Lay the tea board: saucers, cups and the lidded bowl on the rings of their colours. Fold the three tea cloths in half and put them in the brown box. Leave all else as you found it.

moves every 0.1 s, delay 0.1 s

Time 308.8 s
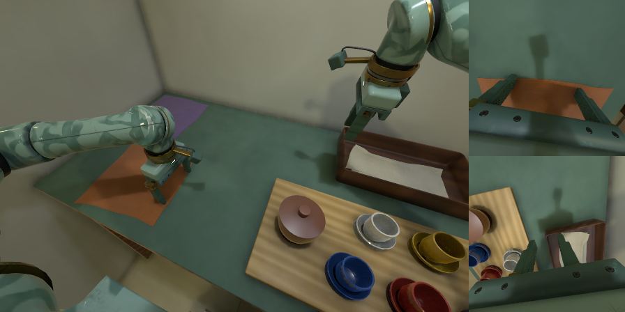C548 R567565332503600508538491592039e601525266 L459610324499600500458499409109e390556305 E522547

L521501491500499499500
L522501492500499499500
L522501492
L522501492
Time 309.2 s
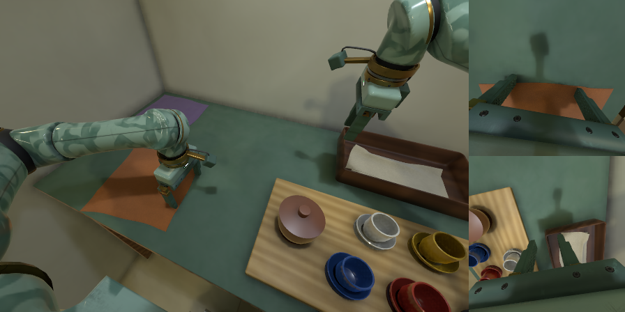C548 R567565332503600508538491592039e601525266 L466610321499600500459500409109e396559309 E522547

L521501492
L521501492501498499500
L522501492
L522501492
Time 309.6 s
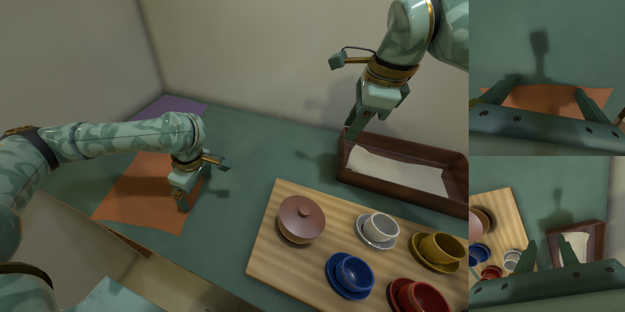C548 R567565332503600508538491592039e601525266 L475610318499600500459500409109e404561314 E522547

L522501492500499499500
L521501492
L521501492501498499500
L520501493501498499500
